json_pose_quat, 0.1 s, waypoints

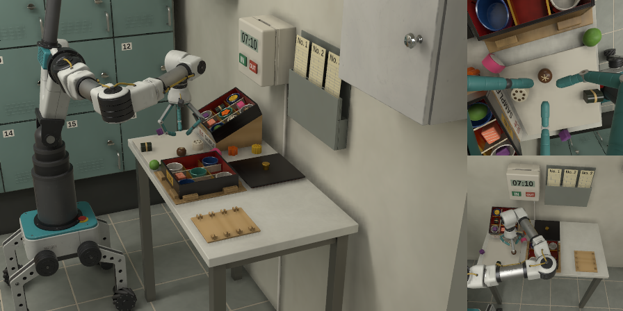R 427 -367 70, 0 0 -100, -70 71 0, 42, tips 0 -28 167, 23 13 167, -23 14 167. Base. Camera -275 -2468 1047, 36 83 -43, 92 -40 0
{"arm": {"position": [0.427, -0.367, 0.070], "rotation": [0.001, 0.378, -0.926, -0.001], "gripper": 0.042, "thumb": [0.000, -0.028, 0.167], "index": [0.023, 0.013, 0.167], "middle": [-0.023, 0.014, 0.167]}, "base": [0.000, 0.000, 0.000]}

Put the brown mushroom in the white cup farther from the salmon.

{"arm": {"position": [0.427, -0.367, 0.066], "rotation": [0.001, 0.379, -0.925, -0.001], "thumb": [0.000, -0.028, 0.168], "index": [0.024, 0.013, 0.167], "middle": [-0.023, 0.013, 0.167]}, "base": [0.000, -0.001, 0.000]}
